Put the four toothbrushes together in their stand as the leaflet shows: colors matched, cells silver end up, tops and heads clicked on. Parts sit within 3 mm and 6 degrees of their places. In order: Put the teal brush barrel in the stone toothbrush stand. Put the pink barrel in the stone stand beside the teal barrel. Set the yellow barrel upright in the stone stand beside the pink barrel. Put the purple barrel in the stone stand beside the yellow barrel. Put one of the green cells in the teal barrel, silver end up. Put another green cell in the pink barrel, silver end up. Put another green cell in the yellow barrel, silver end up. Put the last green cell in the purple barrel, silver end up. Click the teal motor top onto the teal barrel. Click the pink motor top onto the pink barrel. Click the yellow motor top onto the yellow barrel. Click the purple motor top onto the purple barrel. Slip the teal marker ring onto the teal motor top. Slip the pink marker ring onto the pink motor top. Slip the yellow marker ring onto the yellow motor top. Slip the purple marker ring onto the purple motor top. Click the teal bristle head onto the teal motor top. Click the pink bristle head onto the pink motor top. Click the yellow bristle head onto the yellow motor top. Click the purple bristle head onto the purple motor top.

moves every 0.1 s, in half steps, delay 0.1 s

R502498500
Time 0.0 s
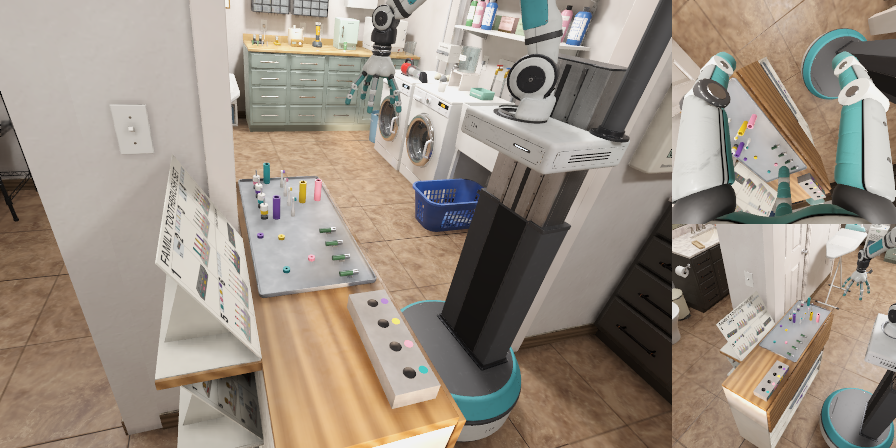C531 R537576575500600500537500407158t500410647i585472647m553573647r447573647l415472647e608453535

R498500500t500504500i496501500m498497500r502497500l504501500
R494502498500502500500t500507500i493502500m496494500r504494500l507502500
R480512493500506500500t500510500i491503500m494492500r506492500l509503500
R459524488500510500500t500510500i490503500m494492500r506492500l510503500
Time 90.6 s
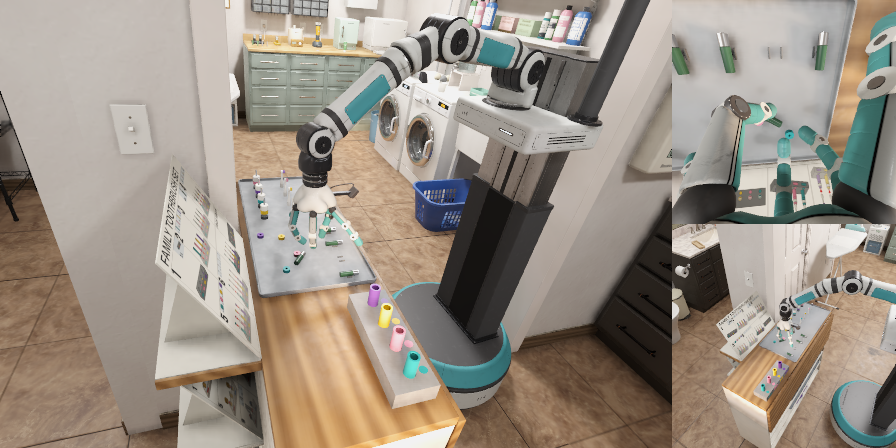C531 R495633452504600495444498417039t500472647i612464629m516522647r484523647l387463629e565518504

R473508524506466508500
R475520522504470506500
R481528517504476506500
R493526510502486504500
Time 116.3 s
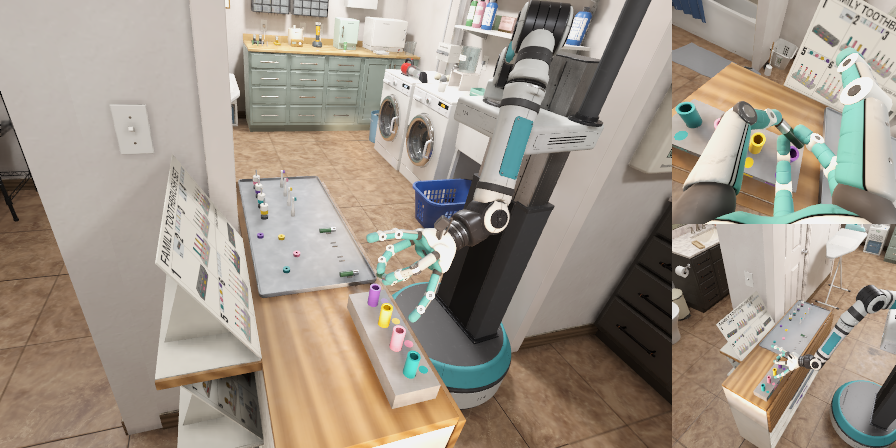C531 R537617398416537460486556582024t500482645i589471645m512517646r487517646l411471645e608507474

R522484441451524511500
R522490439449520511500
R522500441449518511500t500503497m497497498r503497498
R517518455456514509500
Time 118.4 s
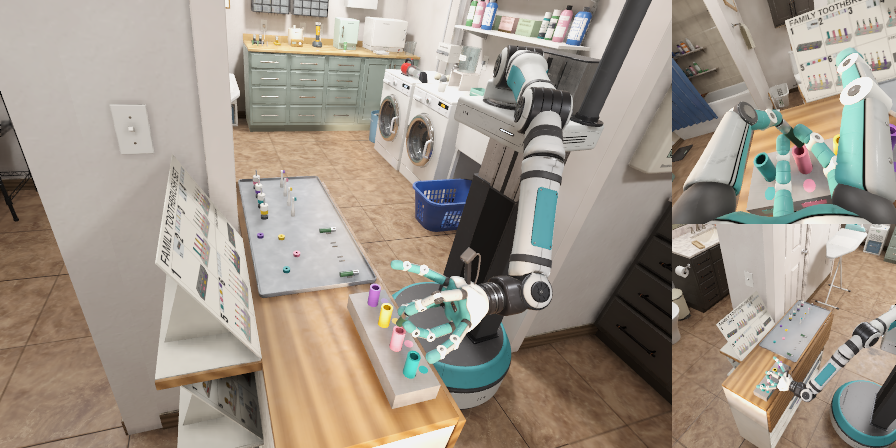C531 R544621376404508474499594534022t500483645i589471645m513515646r487516645l411471645e619546466

R500508504r505499498
R500502502
R502500502r506499498
R504500500t500500499
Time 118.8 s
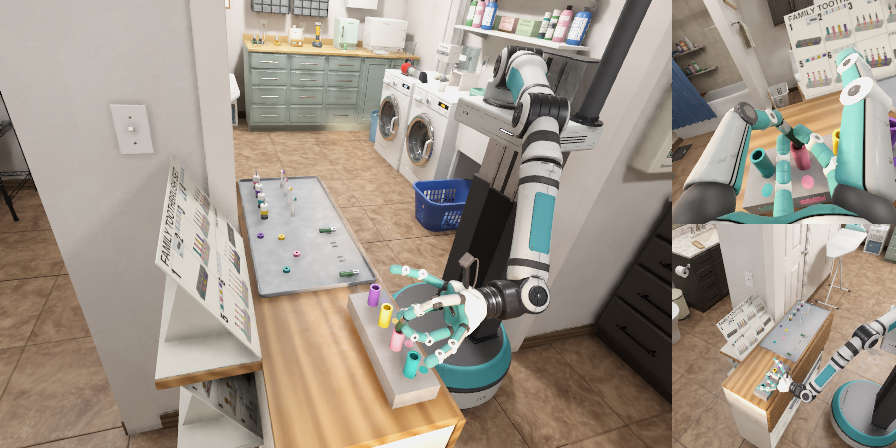C531 R544624376404509474499594534022t500483645i589471645m512516646r487516645l411471645e620549467

R504500498t500499500
R502500498498500498500m494498497
R502500500494500498500t500502499m498498498r502498498
R500500504488500497500
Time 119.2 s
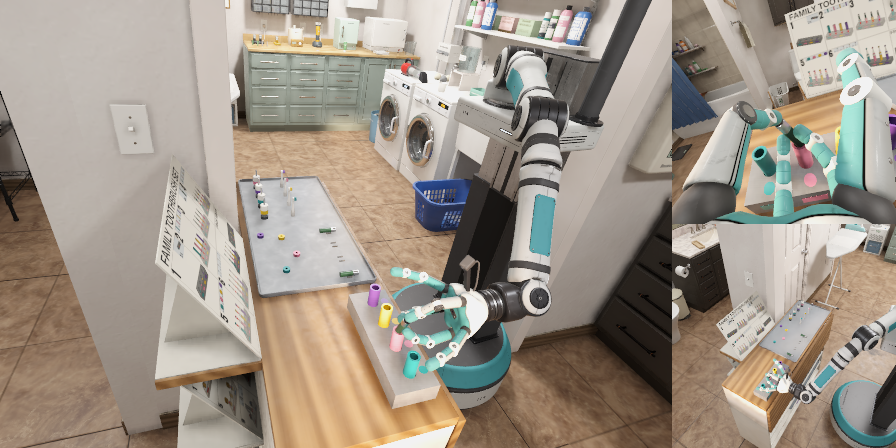C531 R544624375404509474500594534023t500482645i589471645m512516645r487516645l411471645e620551467

R499500510480500495500
R499500514474500494500t500501500m498499500r502499500
R499502514471500492500r502499500
R499504514471500492500
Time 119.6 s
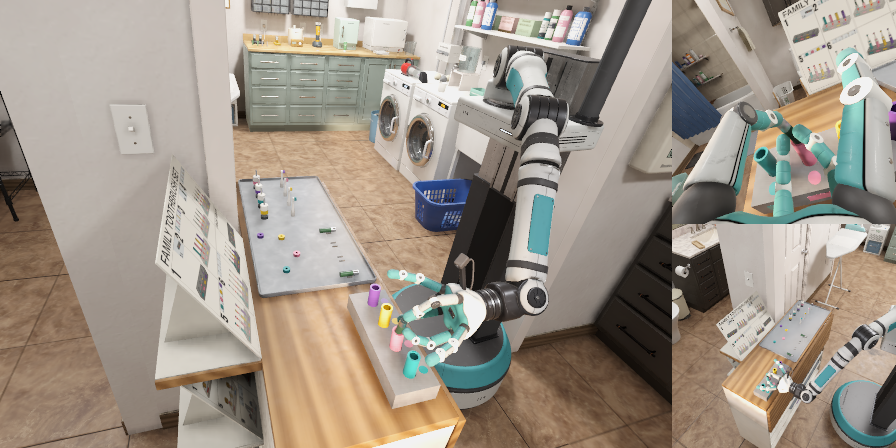C531 R544625377404509473503598521020t500484644i589471645m512514644r488515644l411471645e619550467

R499506514476500493500t500501500r502498499
R499502510486500497500t500502499
Rm497498499r503498499
hold
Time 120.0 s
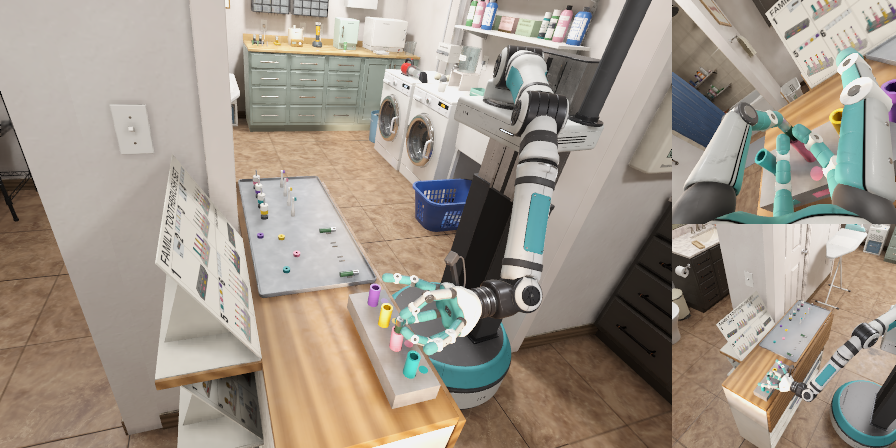C531 R543627379405509471509600504019t500484644i589471645m512514645r488514645l411471645e619548467

Rt500501500
hold
Rt500495501i506498497m500503500r500503500l494498497
Rt500486502i515495491m506510501r494510501l487496492
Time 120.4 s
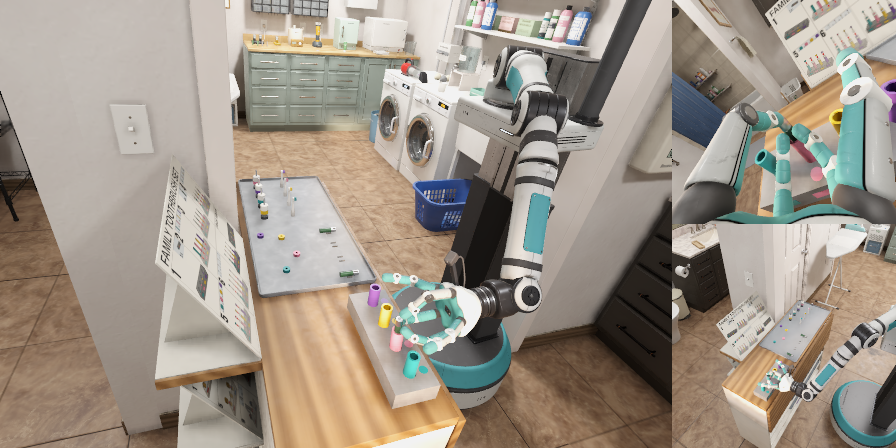C531 R543627379405509471509600504018t500485644i589471645m512514645r488514645l411471645e618548467

Rt500480502i518494489m509515501r491515501l480494487
Rt500483502i516495489m509513501r491513501l486496491
Ri511496491m507511501r493511501l490497493
Rr497506501l494498495
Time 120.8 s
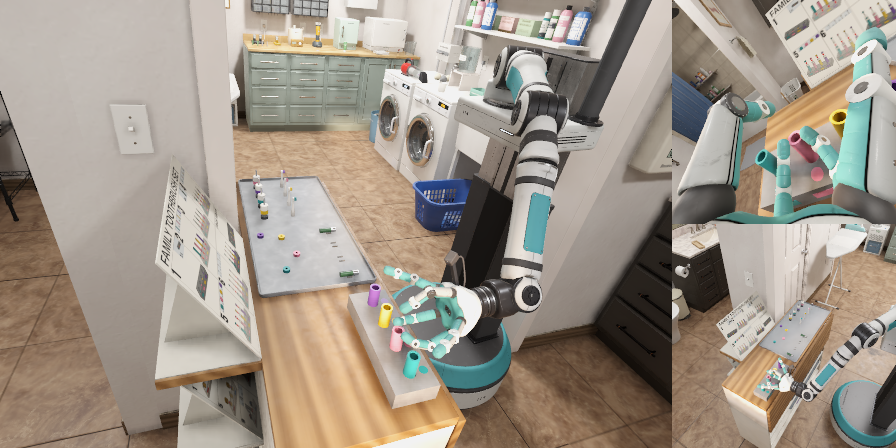C531 R543627379405509471509600504052t500465646i608465634m520527646r480527646l393465634e618548467

Rm501502500r499502500l495498496
Rr500499500
R502492504m499499500
R504482504
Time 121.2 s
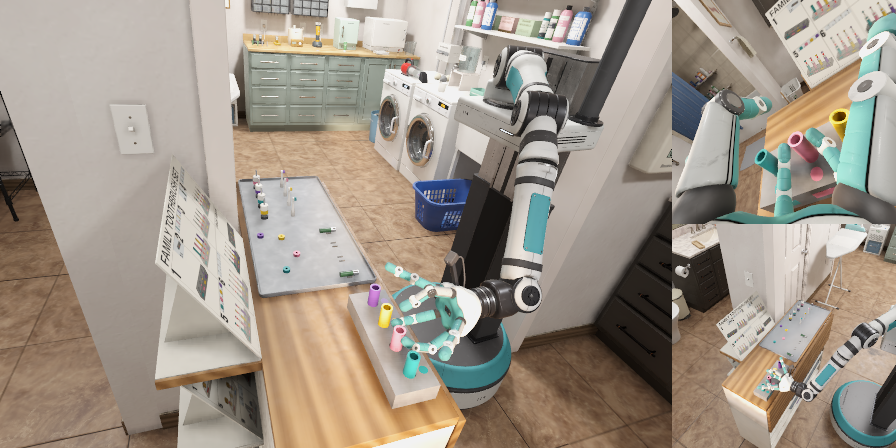C531 R543627379405509471509600504058t500463647i612463630m522531647r478530646l387463629e618548467

R510456507502500500500i501500499
R513438515510496497500
R502448538530490494500
R488474565548486493500i502499498
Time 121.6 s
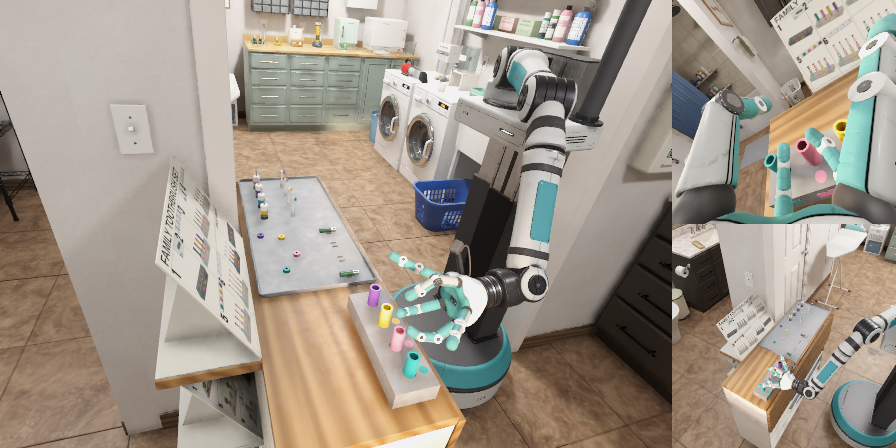C531 R545619380405511470509599507057t500463647i611464631m521530647r478530646l387463629e619536466

R478494575554484493500
R474504574554480491500
R476508570554478491500i501500499
R478506569552476491500
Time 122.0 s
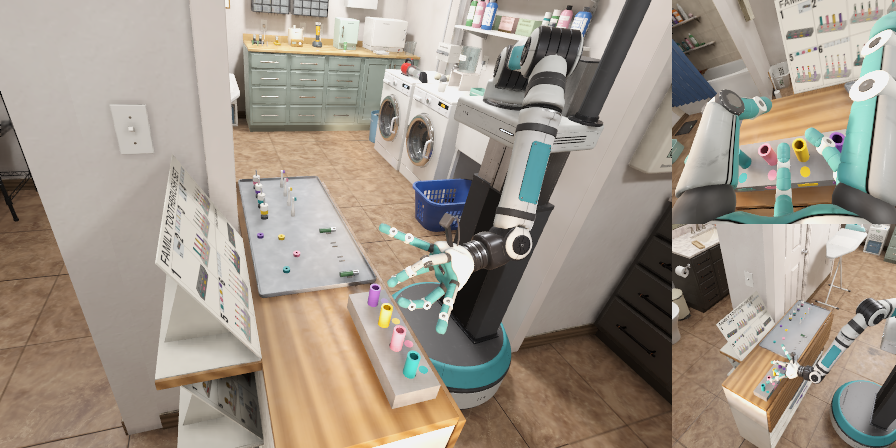C531 R541617394410528465510588546057t500463647i613463629m521530647r478529646l387463629e613514470

R478506569552474491500
R476506568550472491500
R478506565548468491500
R478506565548466491500
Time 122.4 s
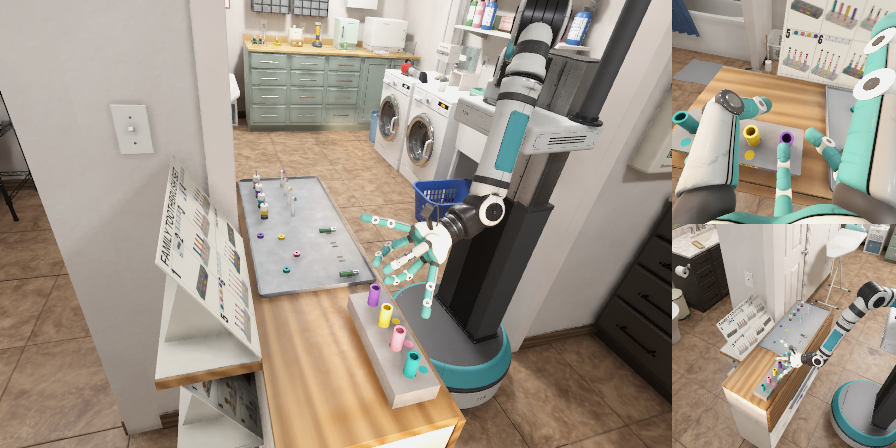C531 R535620409420547463501563578057t500463647i613463629m521530647r478529646l387463629e605501478

R478506565546464491500
R478506565544462491500
R478506565542462492500
R478506563540460492500
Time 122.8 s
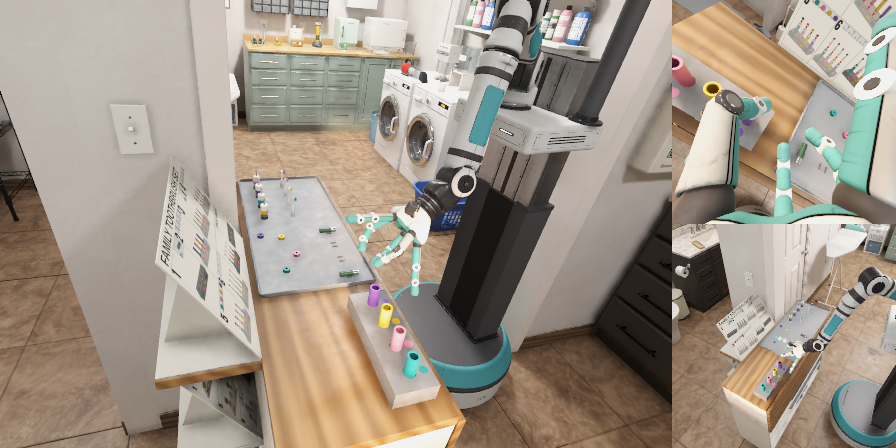C531 R530622422434565462479533592057t500463647i613463629m521530647r478529646l387463629e597492487

R478506563540458492500
R478506563538456492500
R478506563536454494500
R478506563532454494500
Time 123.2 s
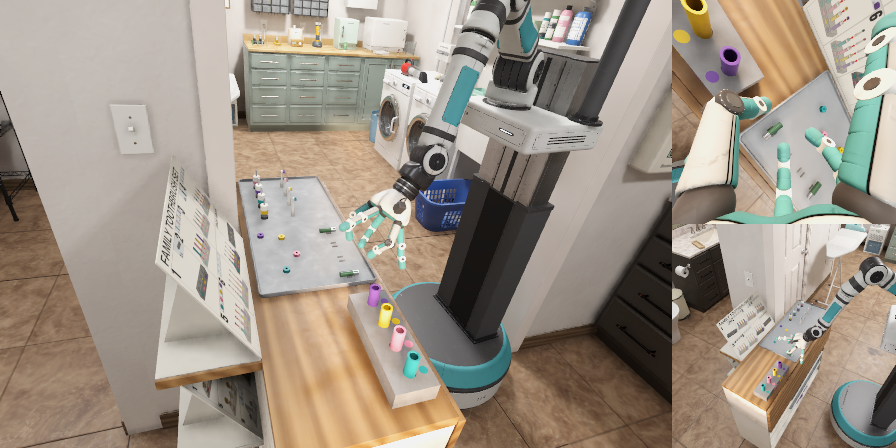C531 R525625436449579465451506587057t500463647i613463629m521530647r478529646l387463629e590487497

R481506555528460494500
R485506545522466495500
R486504541518468495500
R483506553522464495500
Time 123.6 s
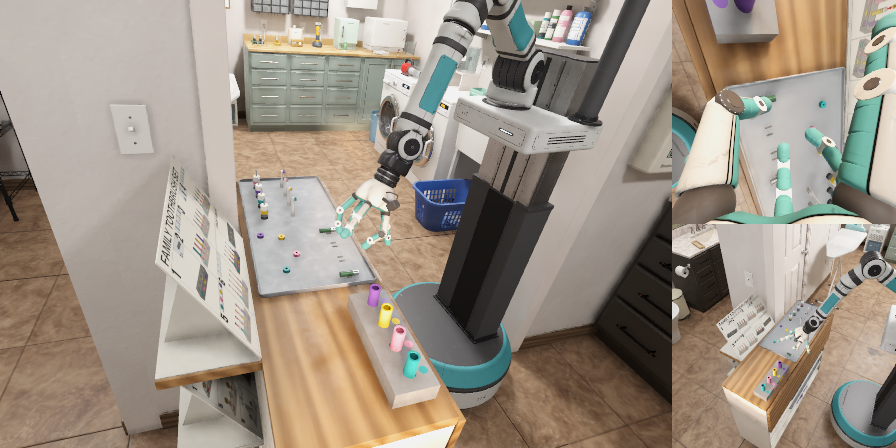C531 R521627447463587469426492567057t500463647i613463629m521530647r478529646l387463629e584485503

R478508563526456492500
R476510570528450492500
R476510572528448492500
R474510574525450490500
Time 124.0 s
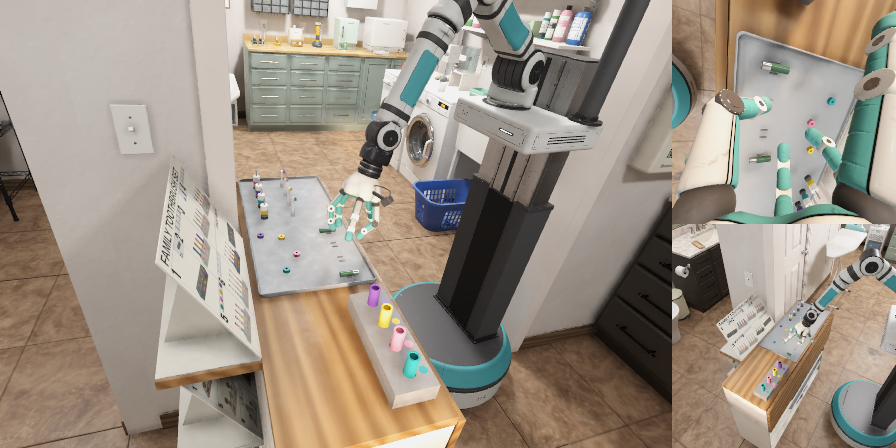C531 R517629460476594476408486536057t500463647i613463629m521530647r478529646l387463629e579486509

R473512578525450488500
R471512586525450488500
R469516592525450486500
R473526580521458487500
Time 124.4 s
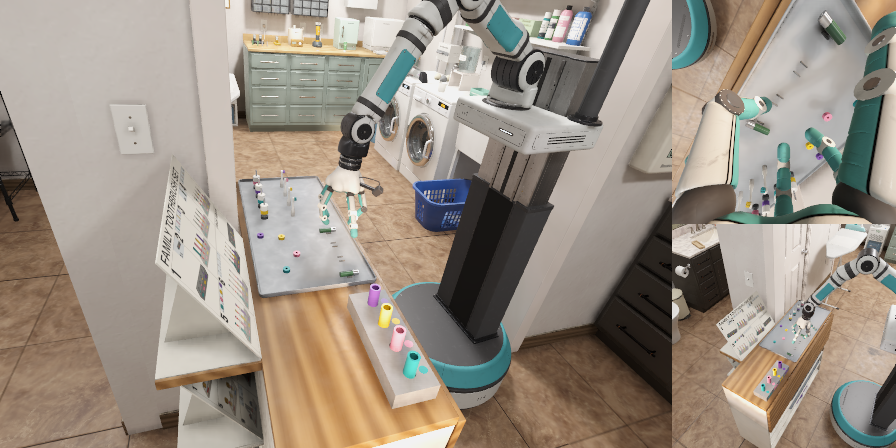C531 R510633480492599491401491490057t500463647i613463629m521530647r478529646l387463629e570491517

R479540559515470489500
R488536535510482493500
R497520512
R502506502
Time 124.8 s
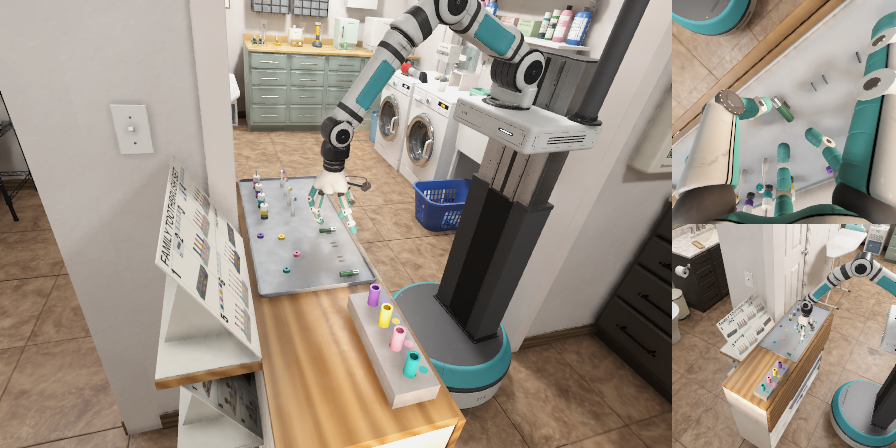C531 R505640491500600500405500470057t500463647i613463629m521530647r478529646l387463629e565498519

hold
hold
hold
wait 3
R502502502
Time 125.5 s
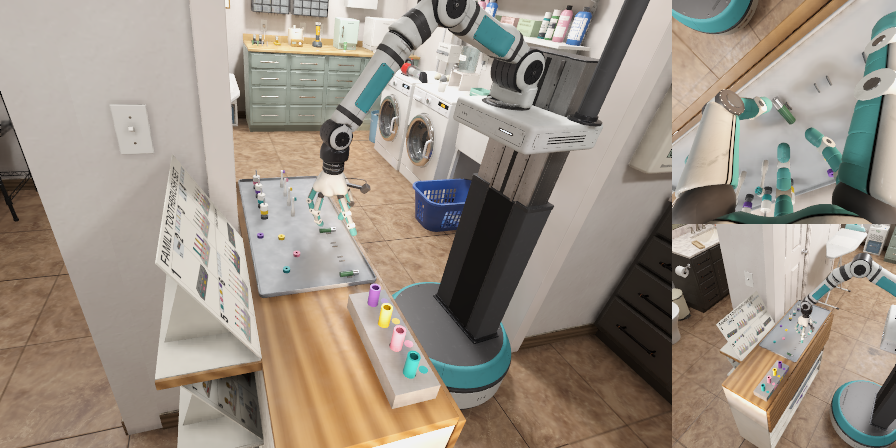C531 R506641491500600500405500470057t500463647i613463629m521530647r478529646l387463629e565499518

R500506502
R500518502
R500532502500502500500
R500538502
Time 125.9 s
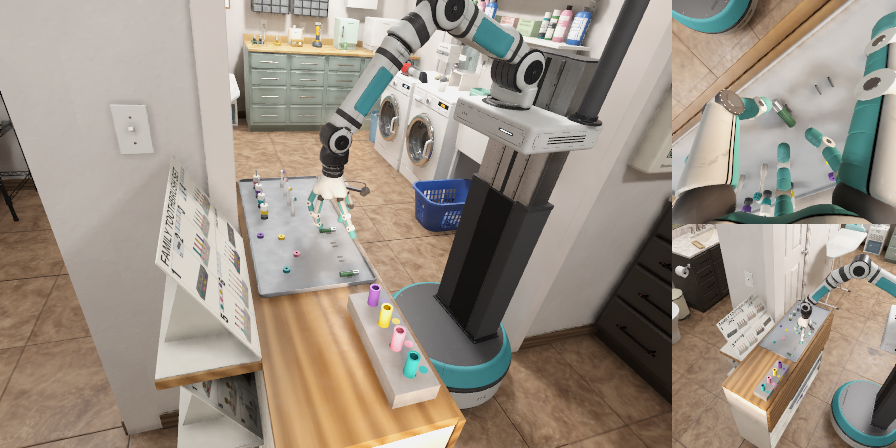C531 R506645491500600500404500471057t500463647i613463629m521530647r478529646l387463629e563503518

R500534502
R502524504
R502510504
hold
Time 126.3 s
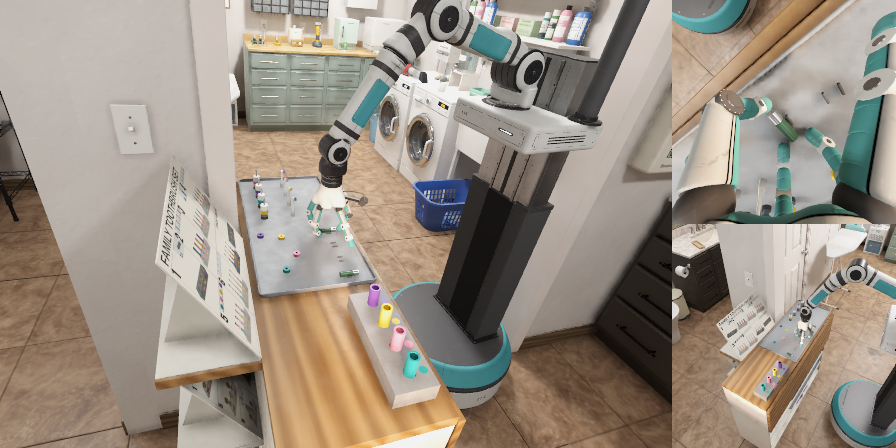C531 R505650491500600500404500471057t500463647i613463629m521529646r478529646l387463629e562507517

hold
Rt500504500m498497500r502498500
R502502502t500505500m497496500r503497500
Rt500505500r503497500
Rt500505500m497496500r503497500
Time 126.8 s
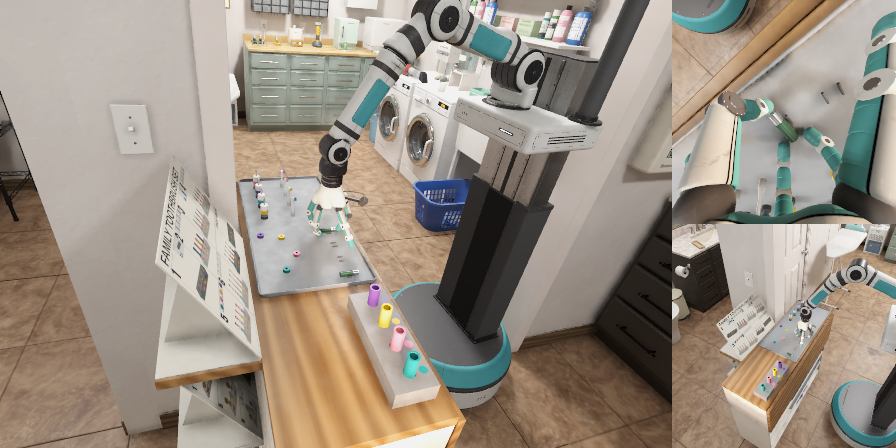C531 R505650491500600500404500471051t500467647i613463629m520527646r480528646l387463629e562507517

Rt500505500m497496500r503496500
Rt500505500
Rt500505500m497496500r502496500
Rt500505500r502496500
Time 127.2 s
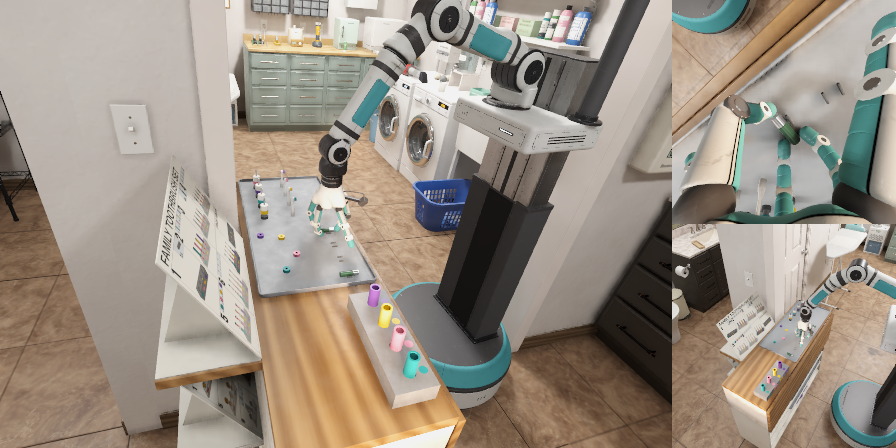C531 R505651491500600500404500471041t500472647i613463629m517523646r483524646l387463629e562507517

Rt500505500m497496500r502496500
Rt500505500r503497500
Rt500505500m497496500r503497500
Rt500505500r503497500
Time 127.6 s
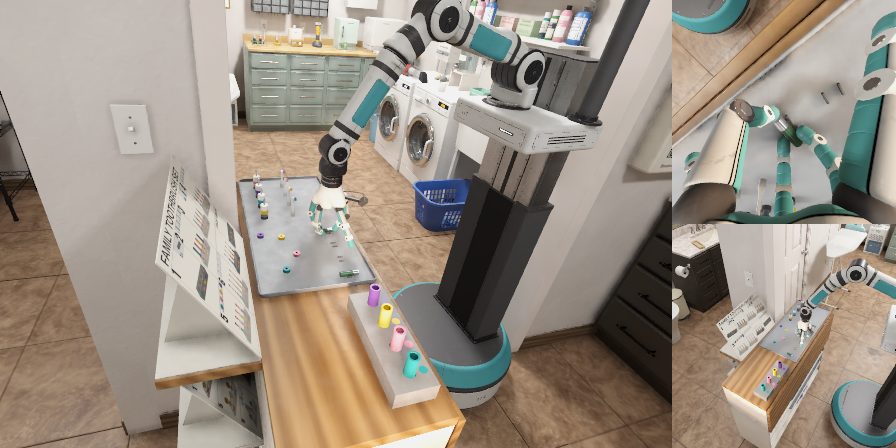C531 R505650491500600500404500471032t500477647i613463629m514520646r485520646l387463629e562507517

Rt500503500m499499500r501499500
Rt500502499i499500501m499498499r502498499
Rt500505497i495502505m497496497r503496497l503501503
Ri494502505m496496497r504496497l507502506
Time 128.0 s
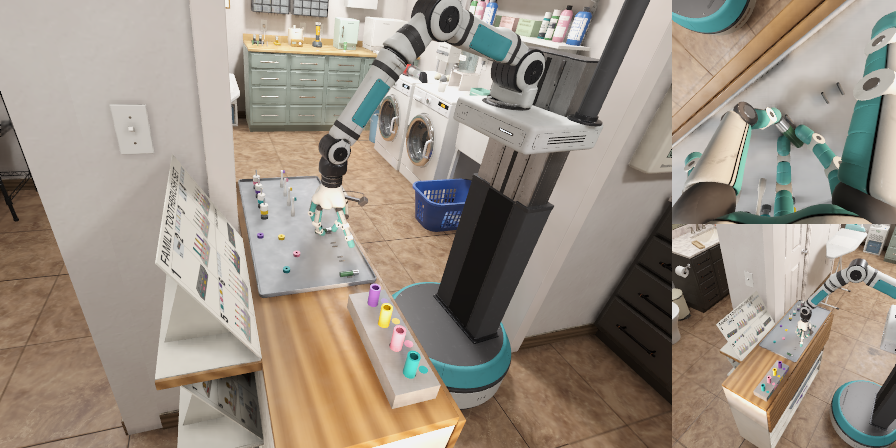C531 R505650491500600500404500471028t500480647i613463629m514518646r486519646l387463629e562507517

Rt500505498i494502506m495496498r504496498l507503506
Ri494502505l507502506
Ri494502505l506502505
Ri494502505m495498499r505498499l506502505
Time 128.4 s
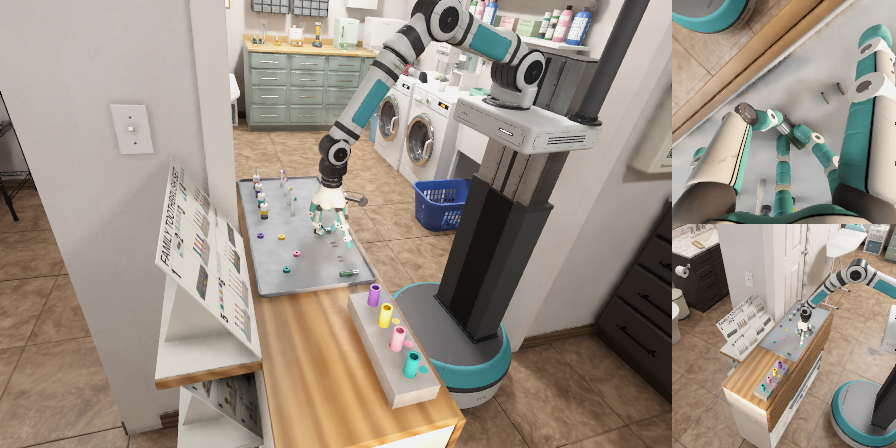C531 R505651490500600500404500471023t500483645i606466636m513516645r487517645l395466636e562507517

Ri494502504r505498498
Ri497501502m495499498
hold
R502498504i497501502
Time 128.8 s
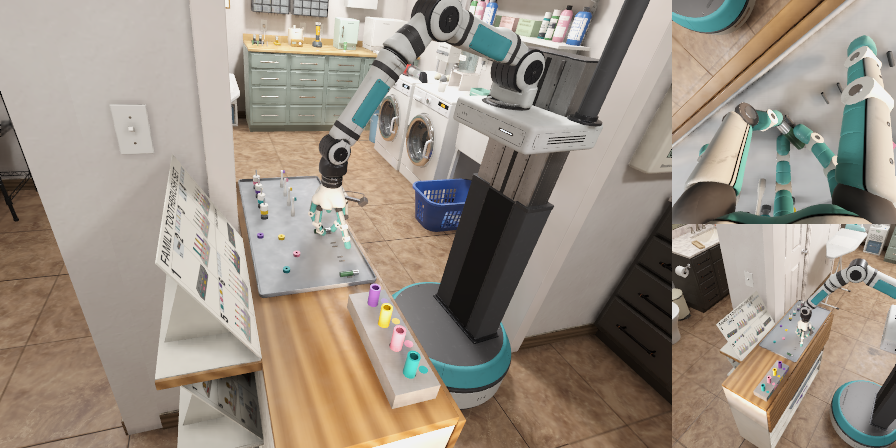C531 R505651490500600500404500471023t500483645i599468640m513516646r487517646l400467640e562507517

R502496504m494499498
R502486502r506498498
R500474502
R500474502t500502499
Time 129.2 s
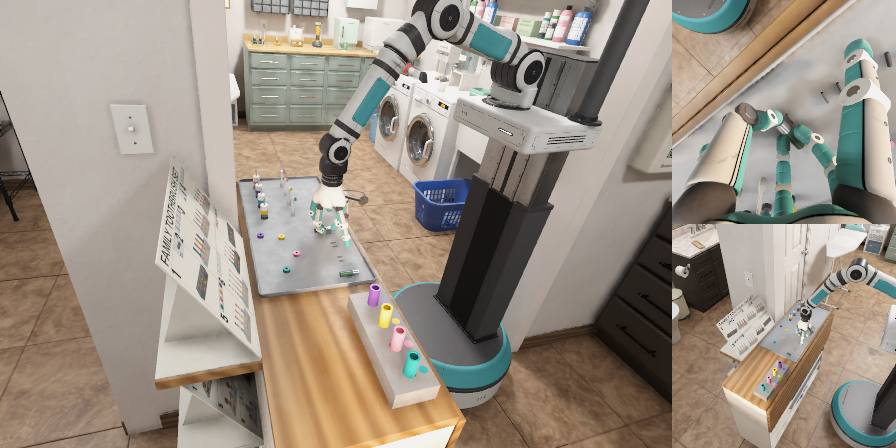C531 R505648491500600500404500471023t500483645i597469642m512516645r487517646l400468640e562505517

R502482504r506498498
R502490502m494499498r507498498
R500496502
hold
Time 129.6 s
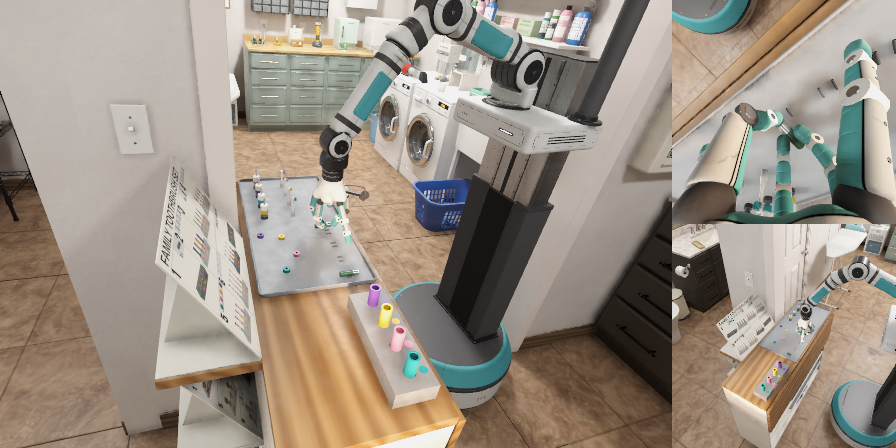C531 R506646491500600500404500471023t500483645i596469642m512516645r487517646l400468640e563503518

Rm493499498
Rt500501499r507498497
R502496502
R502490502498502500500r508498497
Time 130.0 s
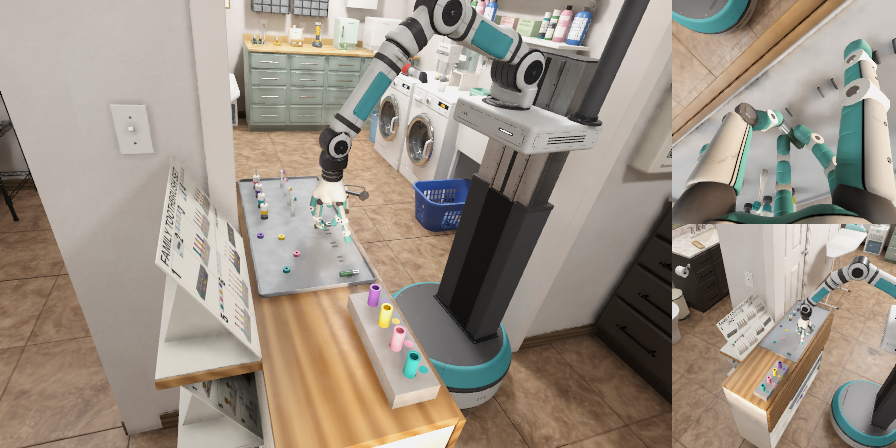C531 R505646491500600500404500471023t500483645i596469642m512517646r487517646l400468640e563503518

R504480494496506502500
R509472483494512506500
R516468461489522511500t500501500m492498497
R524468436483536515500
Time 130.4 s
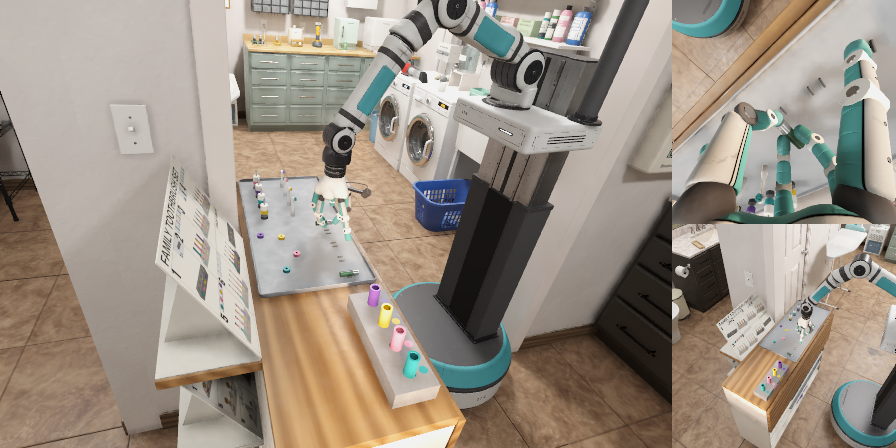C531 R507642487497600497403496478023t500483645i596469642m512517646r487517646l400468640e565500518

R528472426477544515500
R528476426475548516500
R526478432475548514500
R526480436473548512500
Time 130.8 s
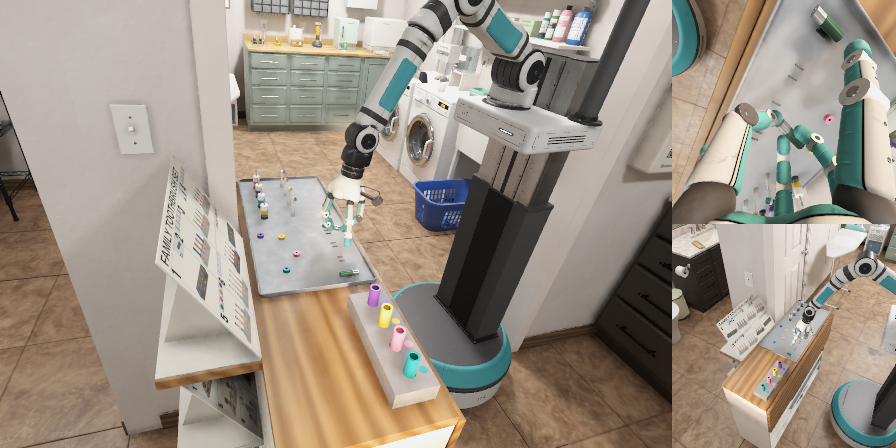C531 R513635469480596482403483518023t500483645i596469642m512517646r487517646l400468640e574491511

R524482440473548512500
R523482445473546512500
R521482445473546512500
R523482445471546510500
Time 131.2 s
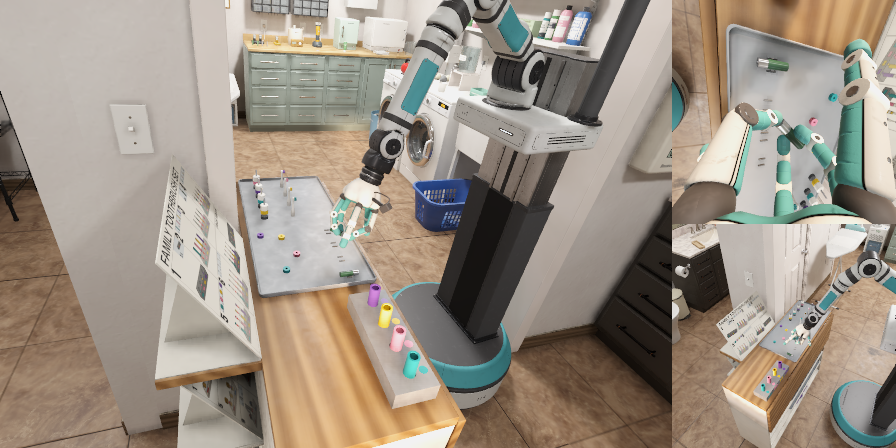C531 R517632457466590474416483551023t500483645i596469642m512517646r487517646l400468640e578488507

R523482443469544510500
R523484445467544512500
R523484445465544512500
R523484447463542512500
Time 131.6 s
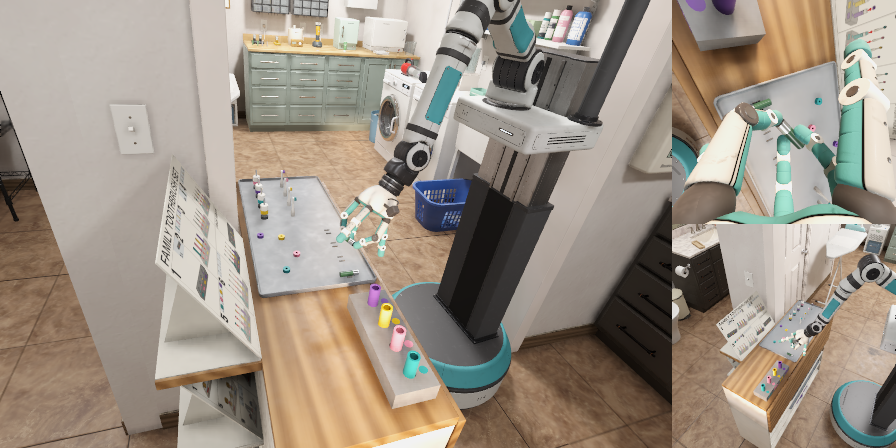C531 R521629444449580468440494580023t500483645i596469642m512517646r487517646l400468640e585488500

R521484447463540512500
R521484445461538512500
R523484443459536512500
R523484445457534513500
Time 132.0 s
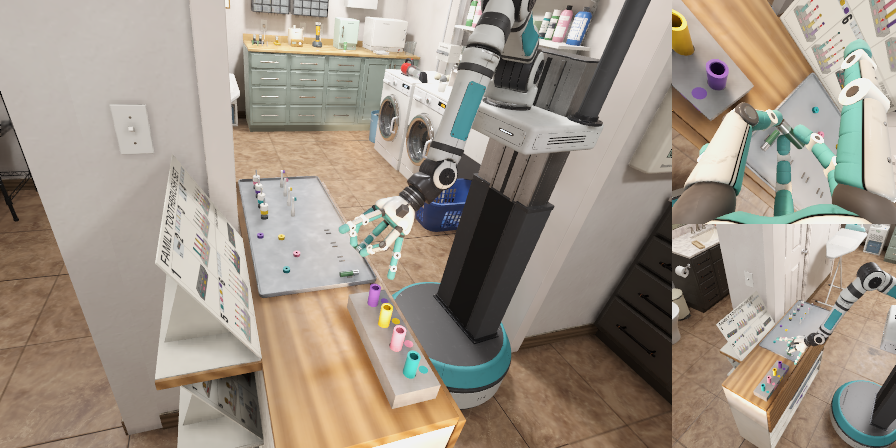C531 R526625431433565464467516593023t500483645i596469642m512517646r487517646l400468640e592491491

R523484445457534513500
R523484445455532515500
R523484445453528515500
R523484443451526515500
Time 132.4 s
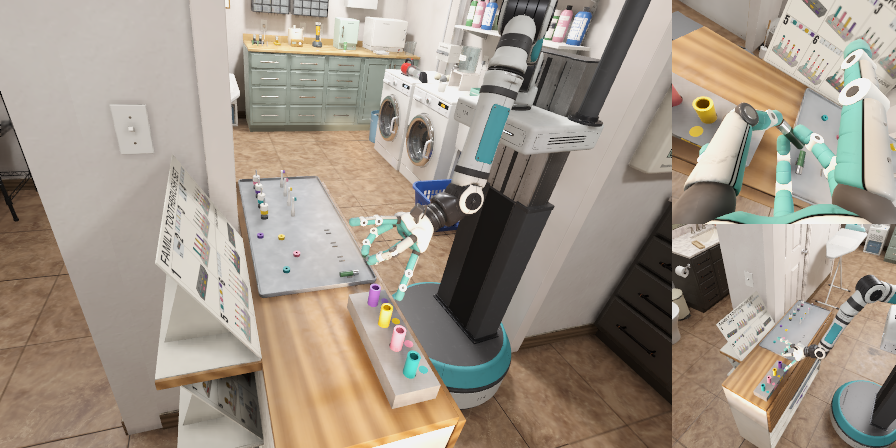C531 R530621418418545464487546588023t500483645i596469642m512517646r487517646l400468640e600499481

R522484441451524515500
R522484441451522515500
R522484441449518515500t500500499
R522484439447516515500
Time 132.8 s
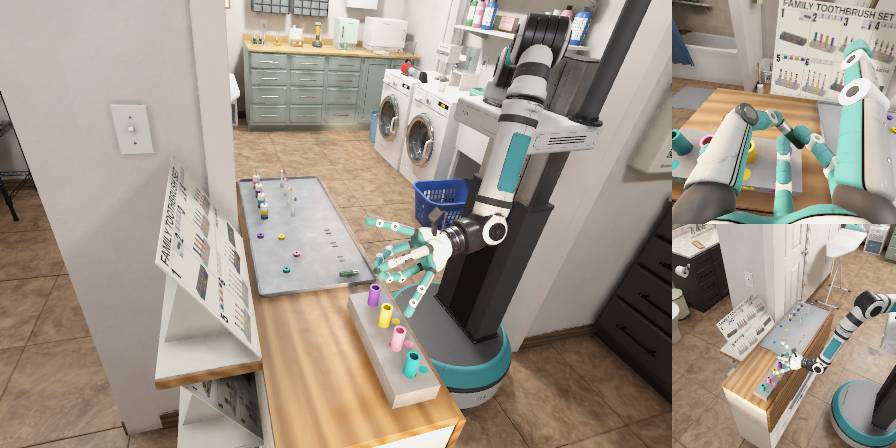C531 R536617403408520467495578562023t500483645i596469642m512517646r487517646l400468640e610515471

R522492441451514513500
R519508449459510510500t500500501
R512518467470508508500t500504499m497497498r503497498
R507516488
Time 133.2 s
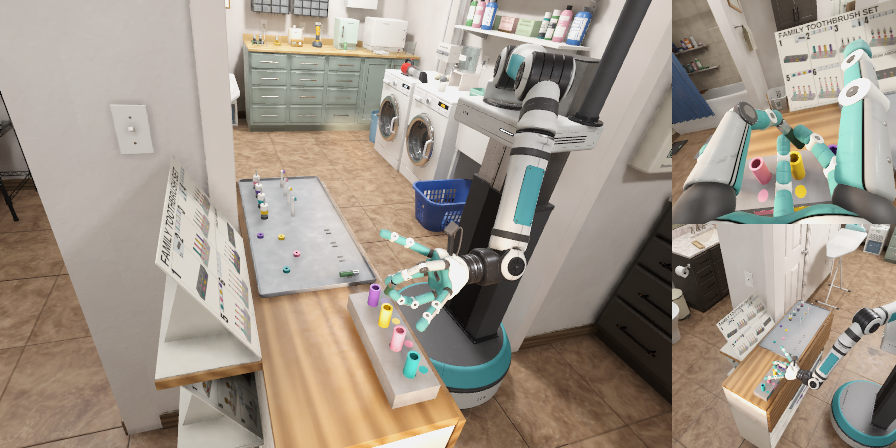C531 R539618392404505471494593537023t500483645i596469642m512516646r487517646l400468640e614529467

R502508502496500502500
Rr504497498
hold
Rt500496503i512496491m503504503r498503503l490497492
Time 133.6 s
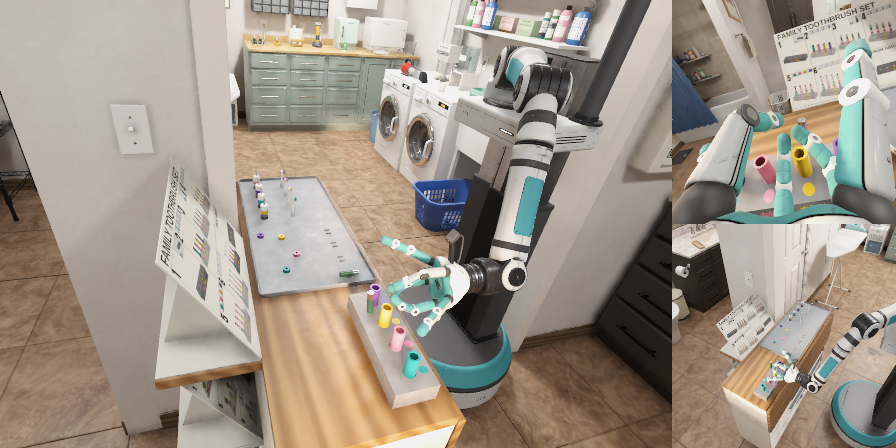C531 R540620392404502472493594533016t500486644i596469642m510514644r490514644l400468640e615535467

Rt500499503i516495487m501501503r499501503l487496489
Rt500501502i515495488m500500502r500500502
Rt500504501m498497501r502497501
Rt500505500m497496500r503496500
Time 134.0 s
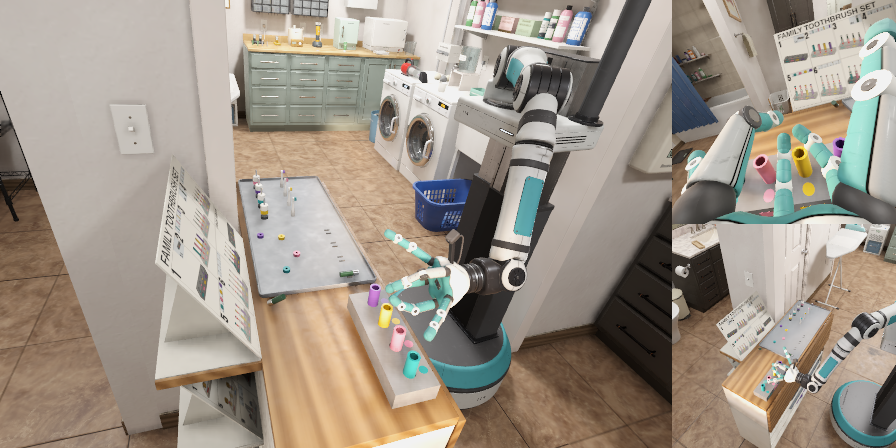C531 R540620392404503472493594534017t500486647i612464630m510515647r489515647l388464630e615535467

Rt500505500m497496500r503496500
Rt500506500m497495500r504495500
Rt500505500m497495500r503495500
Rt500505500m497495500r503495500
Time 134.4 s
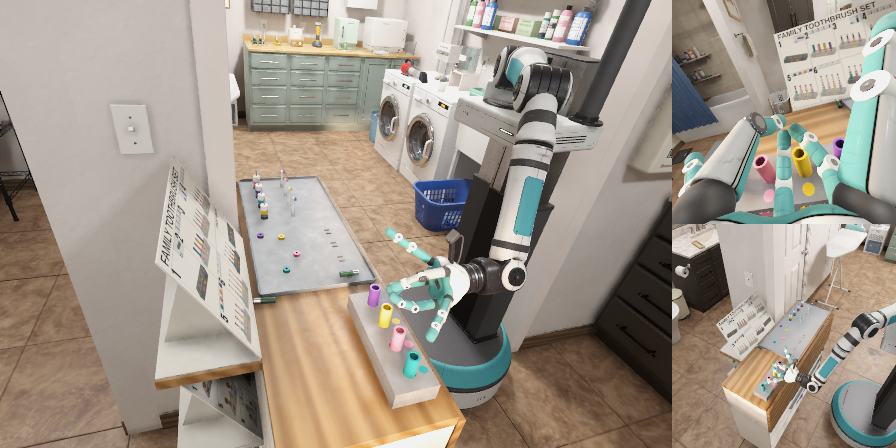C531 R540620392404503472493594534007t500492647i613463629m508511647r492511647l387464629e615535467

Rm496495499r504494500
R502492504m495494501r505494501
R498480506t500503498m495495500r505495499
R493462510t500505497i498501502m496496496r505496495l504501503
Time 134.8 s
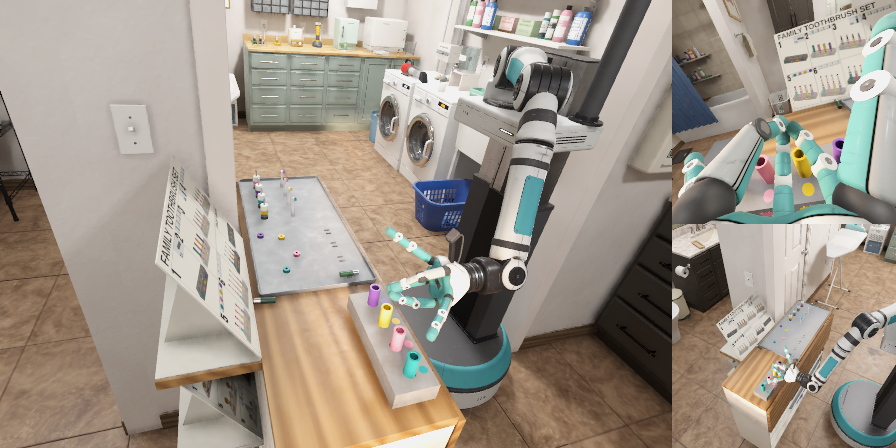C531 R540619392404503472493594534000t500494648i613463629m507507650r493507650l387464629e615534467

R485450519t500505497i497501503m496497495r504497495l505501505
R479448525i496501503l505502505
R479458525t500505498i496501503r505496497l505502504
R487476517t500504498i497501503r505496497l503501503
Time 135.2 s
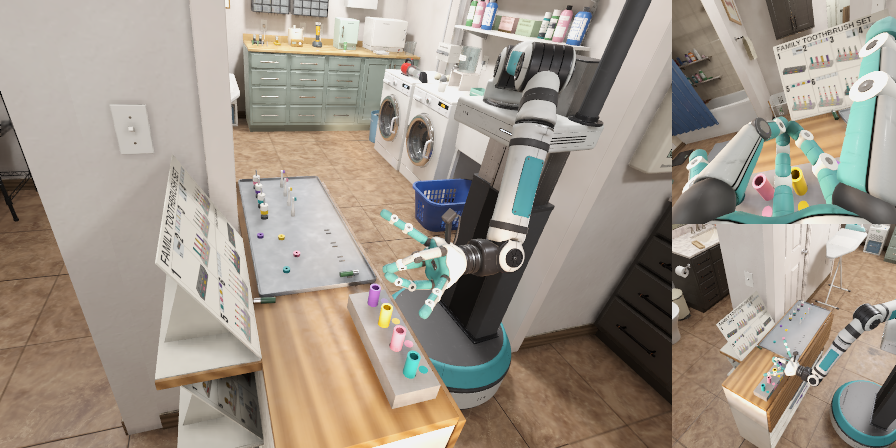C531 R535608396404503472493594534000t500496647i609465633m507507648r493507648l392465634e612522469

R492488508i494502504
Ri494502504l503501502
R502496504i496501503l501500501
Ri498501502
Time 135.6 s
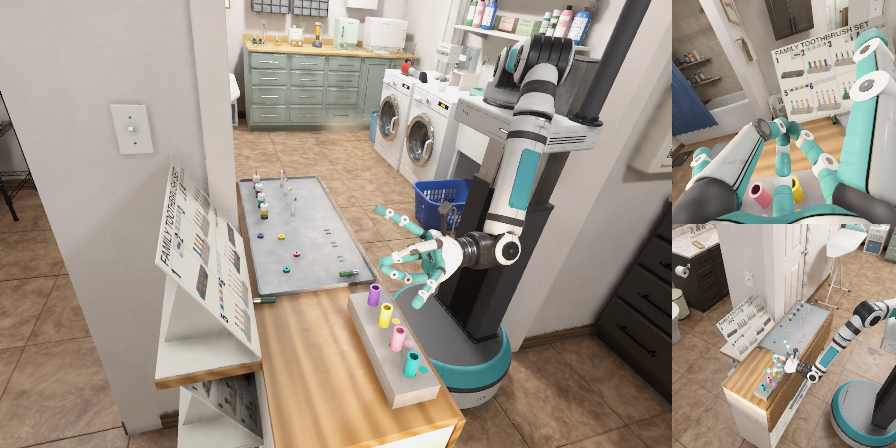C531 R534607397404503472493594534000t500496647i603467637m507507648r494507648l396466636e611521469

Rl501500500
Rt500501499i498501501m497498498r503497497
Rt500485506i495501503m507512505r493511504l505502504
Rt500454510i491503506m521531508r475536507l510503506
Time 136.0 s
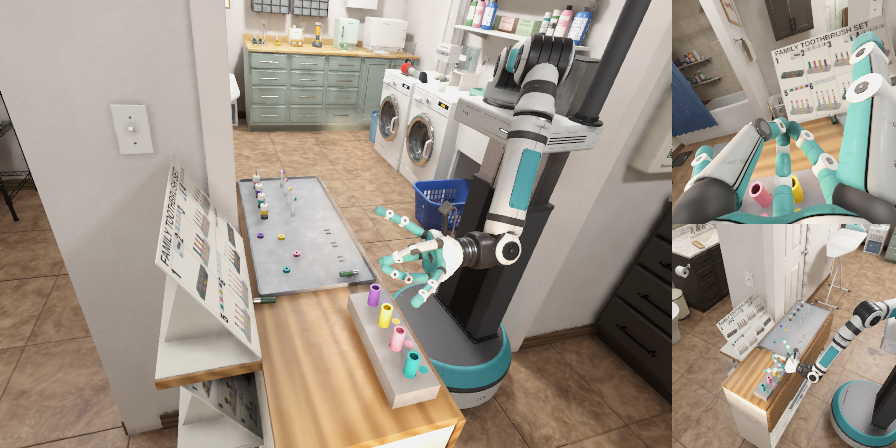C531 R534607397404503472493594534000t500495647i601467638m507507648r493507648l397466637e611521469

Rt500430503i487504507m537553503r460557501l515505508
Rt500437497i487504506m536550497r460555495l514505507
Rt500460493i491503504m525535494l509503504
Rt500478494m516522492r487519493
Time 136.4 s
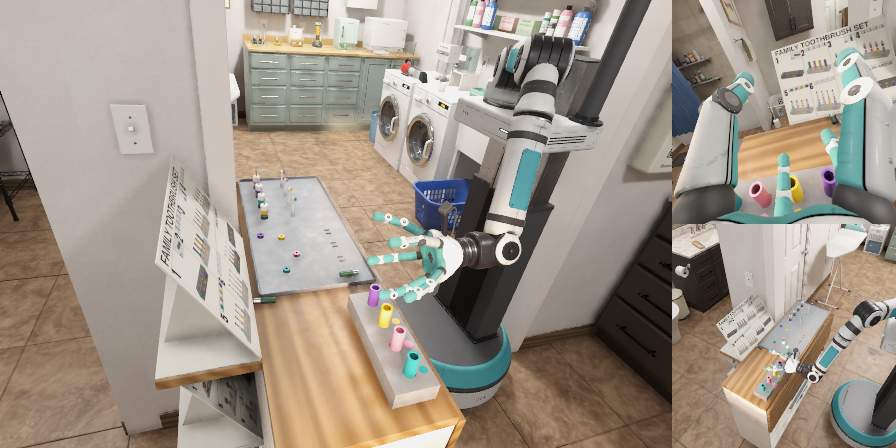C531 R534607397404503472493594534141t500421651i587472646m544561652r452565650l412472646e612521469

Rt500487496
Rt500492497
R500496504t500502498i497501500m501501498r501499499l503501500
R498494504504500500500t500508499i494502500m497496499r503495500l507502500
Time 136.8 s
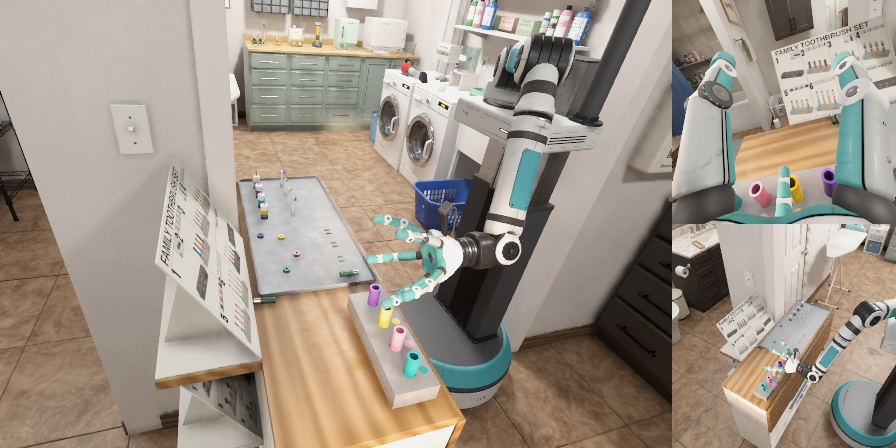C531 R534607397404503472493594534158t500409647i586472647m552572647r447573647l414472646e612521469

R496488506512496499500t500511500i491503500m495493500r505493500l509503500
R493478512526492498500t500511500i490503500m494492500r506492500l510503500
R489472517538490500500t500509500i490503500m494492500r506491500l510503500
R487466519548486499500t500507500i490503500m494491500r506491500l510503500
